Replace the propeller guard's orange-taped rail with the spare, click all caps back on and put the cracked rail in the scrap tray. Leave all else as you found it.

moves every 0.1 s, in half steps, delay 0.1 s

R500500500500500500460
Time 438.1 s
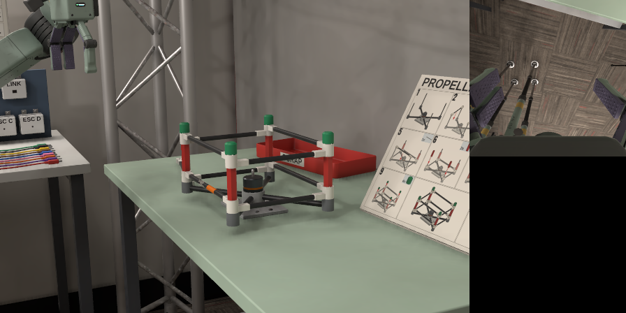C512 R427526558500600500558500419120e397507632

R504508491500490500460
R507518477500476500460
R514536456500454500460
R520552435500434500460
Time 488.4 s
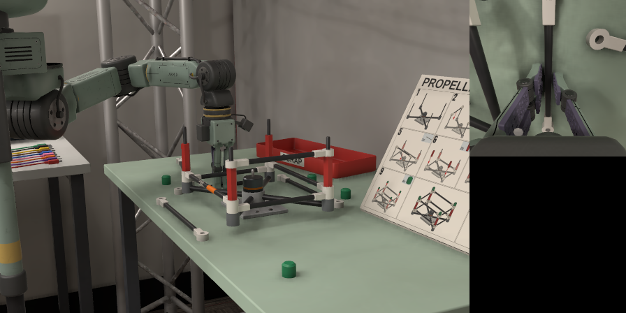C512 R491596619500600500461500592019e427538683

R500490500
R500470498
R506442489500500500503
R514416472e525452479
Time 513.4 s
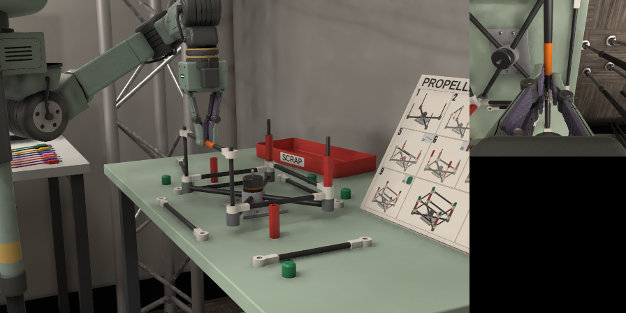C512 R486558566500600499408500461009e457512651

R507448514
R516468530
R528488549502498500500e483504523
R540502572502496500500e478514536
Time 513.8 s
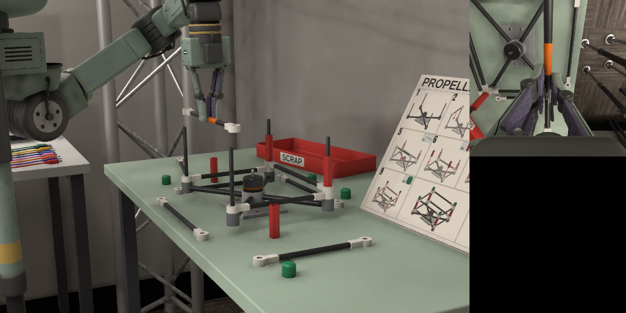C512 R489548571500600500408500461009e455509651

R548506590500496500500e474520544
R553506597500496500500e472524545
R554506600500494500500e476524538
R554508600e476522534
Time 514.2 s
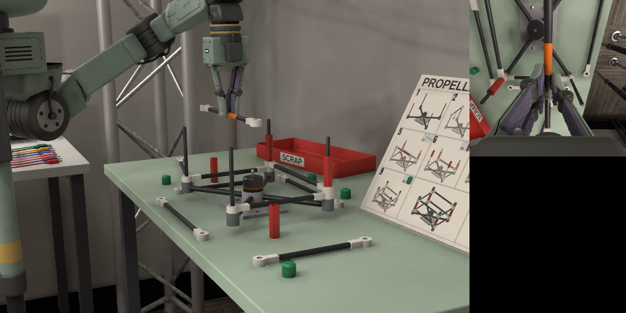C512 R499549589500600499409499458009e450513659

R556508602502496498500
R554508600502496498500
R554506602502494498500e486516519
R556508602e489512514
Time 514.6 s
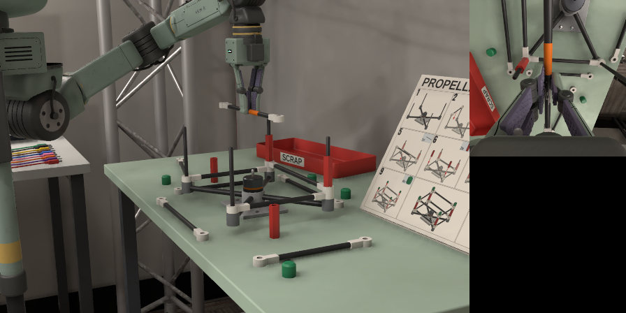C512 R510551610499600499411499455009e446518666

R556506602502496498500e494510509
R556506600502494498500e499512506
R556506600e504508501
R555508598500496498500e509506496
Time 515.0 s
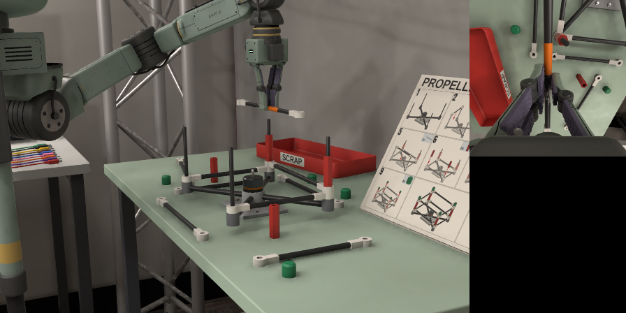C512 R521552631500600500412499452009e445521668

R555508598500496498500e514504491
R556506600502494498500
R558506600502494498500
R557506598502496498500
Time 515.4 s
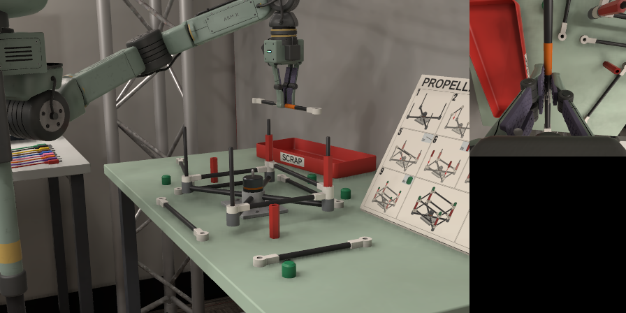C512 R532554652499600499414499449009e448523666

R556506600502496498500
R549504584
R544506573503496497500
R532516552
